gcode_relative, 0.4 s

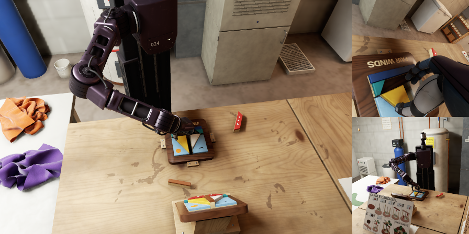R 456 -88 67, 1 0 -100, -23 97 -1, 43, tips 12 11 104, 21 66 105, 5 67 106, -9 34 51, -18 34 46. Base. Camera 943 -378 874, -55 30 -78, 48 88 0

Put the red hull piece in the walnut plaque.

G91 G1 X-0.2 Y0.5 Z4.5 A0.0 B0.0 C0.0 S42.7
M100 (ring) 0.1 -0.2 0.9
M100 (little) 0.8 -1.1 2.3
